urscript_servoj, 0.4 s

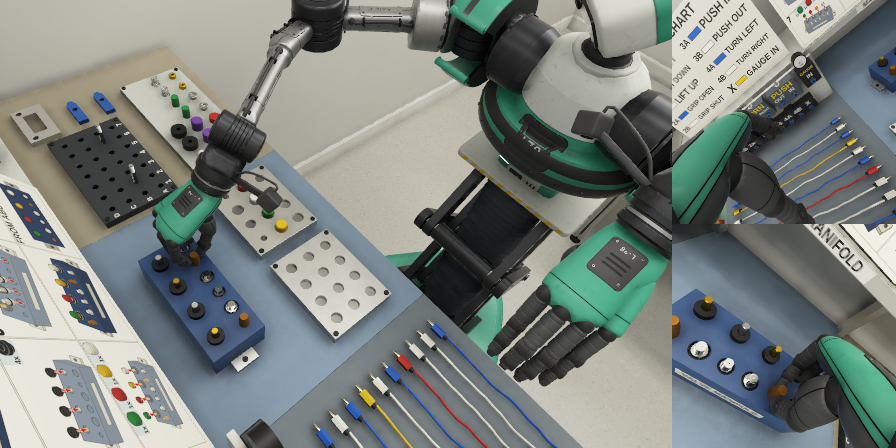R joints 92 47 -87 82 62 -59 42, 659 -233 69, 1 0 -100, 100 0 1, 3, tips 15 33 124, 16 57 125, 7 45 63, -10 43 56, -22 42 51. L joints 104 55 -61 116 76 -100 55, 472 182 297, 0 0 -100, -100 0 0, 96, tips 15 12 123, 21 -106 124, 4 -106 125, -13 -107 122, -28 -104 102. Torso joints 235. Base. Camera 815 158 727, -47 -37 -80, -74 66 13
servoj([1.6057, 0.8119, -1.5117, 1.4237, 1.0884, -1.0272, 0.7326]) # right
rq_move(247) # right
set_thumb([0.015, 0.033, 0.124]) # right
set_index([0.016, 0.057, 0.125]) # right
set_middle([0.007, 0.045, 0.063]) # right
set_ring([-0.010, 0.043, 0.056]) # right
set_little([-0.022, 0.042, 0.051]) # right
servoj([1.8100, 0.9642, -1.0620, 2.0285, 1.3214, -1.7461, 0.9649]) # left
rq_move(0) # left
set_thumb([0.015, 0.012, 0.123]) # left
set_index([0.021, -0.106, 0.124]) # left
set_middle([0.004, -0.106, 0.125]) # left
set_ring([-0.013, -0.107, 0.122]) # left
set_little([-0.028, -0.104, 0.102]) # left
set_torso([0.235])
set_base([0.000, 0.000, 0.0000])

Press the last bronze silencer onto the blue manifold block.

servoj([1.6260, 0.8096, -1.5438, 1.4218, 1.1051, -1.0236, 0.7356]) # right
rq_move(242) # right
set_thumb([0.015, 0.032, 0.124]) # right
set_index([0.016, 0.058, 0.125]) # right
set_middle([0.007, 0.045, 0.064]) # right
servoj([1.8135, 0.9625, -1.0603, 2.0260, 1.3230, -1.7489, 0.9639]) # left
set_torso([0.234])
set_base([0.000, 0.000, 0.0001])
